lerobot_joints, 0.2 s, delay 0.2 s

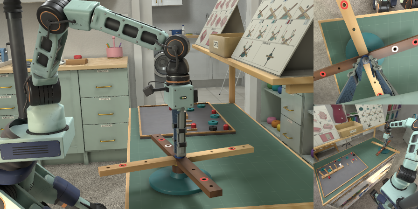R joints 69 41 49 85 -32 69 -23, 465 -335 849, 0 0 -100, -14 99 0, 22. Torso joints 200. Base. Camera 336 -1324 1204, 7 97 -22, 100 -8 -4
{"j1.pos": 68.8, "j2.pos": 41.4, "j3.pos": 48.7, "j4.pos": 84.7, "j5.pos": -32.3, "j6.pos": 68.6, "j7.pos": -23.2, "grip.pos": 16, "t1.pos": 200.1, "forward.pos": 0.0, "left.pos": 0.0, "turn_left.pos": 0.0}

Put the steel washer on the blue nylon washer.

{"j1.pos": 69.2, "j2.pos": 41.5, "j3.pos": 48.8, "j4.pos": 84.8, "j5.pos": -32.0, "j6.pos": 68.2, "j7.pos": -23.5, "grip.pos": 27, "t1.pos": 200.1, "forward.pos": 0.0, "left.pos": -0.1, "turn_left.pos": 0.0}
